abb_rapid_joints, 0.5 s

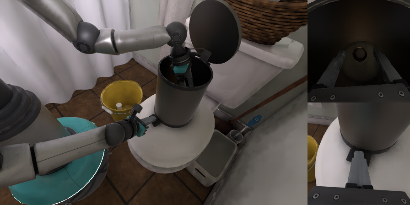R joints 6 -2 -35 61 -138 16 -47, 397 121 446, 57 60 -56, 73 -68 1, 0. L joints 27 8 -4 75 19 -78 159, 536 174 570, 40 -17 -90, -39 -92 0, 68. Torso joints 49. Camera 365 -201 966, 5 62 -78, 100 -1 6
T_ROB_R: MoveAbsJ [6.0,-2.4,-35.3,61.0,-138.0,15.5,-46.6], vmax, fine, tool0;
T_ROB_R: g_MoveTo 0.0;
T_ROB_L: MoveAbsJ [27.2,8.0,-3.9,75.2,18.6,-78.0,158.7], vmax, fine, tool0;
T_ROB_L: g_MoveTo 68.2;
Set_torso [48.6];

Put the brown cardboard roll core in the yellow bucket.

T_ROB_R: MoveAbsJ [6.1,-2.5,-35.3,60.3,-138.1,15.8,-46.5], vmax, fine, tool0;
T_ROB_R: g_MoveTo 0.4;
T_ROB_L: MoveAbsJ [26.7,7.1,-3.7,68.8,18.3,-71.4,156.6], vmax, fine, tool0;
